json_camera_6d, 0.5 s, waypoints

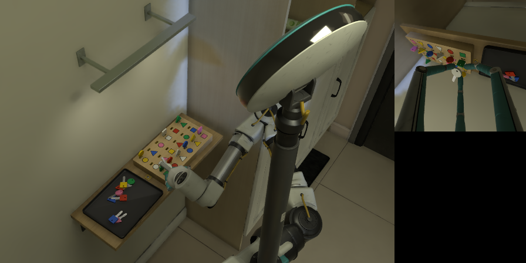R -110 148 1761, -30 -7 95, -91 31 -27, 29, tips 0 -21 200, 15 9 199, -20 12 200. Base. Camera 1514, 3 -67 -74
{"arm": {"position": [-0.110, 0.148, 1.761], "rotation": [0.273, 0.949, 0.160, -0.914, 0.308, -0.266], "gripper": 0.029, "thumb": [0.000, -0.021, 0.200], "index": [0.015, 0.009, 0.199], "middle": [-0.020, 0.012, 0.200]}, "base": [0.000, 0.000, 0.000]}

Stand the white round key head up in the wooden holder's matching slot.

{"arm": {"position": [-0.147, 0.103, 1.770], "rotation": [-0.593, 0.694, -0.409, -0.611, -0.718, -0.333], "gripper": 0.014, "thumb": [0.000, -0.018, 0.199], "index": [0.015, 0.009, 0.199], "middle": [-0.017, 0.009, 0.199]}, "base": [0.000, 0.000, 0.000]}
